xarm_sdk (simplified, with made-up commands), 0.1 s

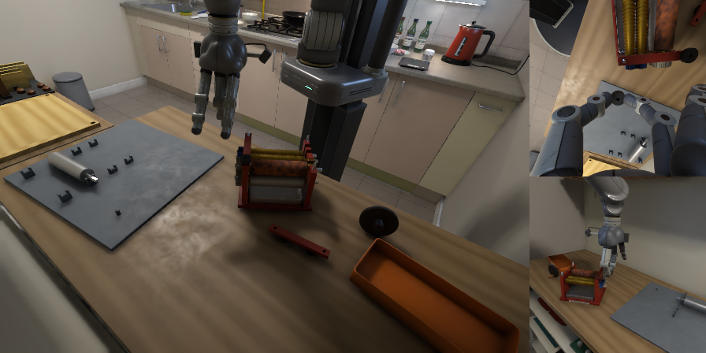R 491 148 193, 0 0 -100, 66 75 0, 17, tips 0 -20 175, 30 121 160, 0 20 178, -30 126 155. Base. Camera 745 682 480, -45 -62 -65, -84 54 7
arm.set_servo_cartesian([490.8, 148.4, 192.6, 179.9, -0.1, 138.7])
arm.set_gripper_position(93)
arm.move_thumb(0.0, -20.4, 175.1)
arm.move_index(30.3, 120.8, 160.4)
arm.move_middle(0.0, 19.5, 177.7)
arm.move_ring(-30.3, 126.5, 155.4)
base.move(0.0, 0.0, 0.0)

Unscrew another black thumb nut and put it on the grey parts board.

arm.set_servo_cartesian([501.1, 135.0, 191.5, 180.0, -0.1, 114.7])
arm.set_gripper_position(10)
arm.move_thumb(0.0, 6.0, 162.2)
arm.move_index(30.3, 125.9, 155.0)
arm.move_middle(0.0, -22.0, 154.0)
arm.move_ring(-30.3, 126.8, 155.1)
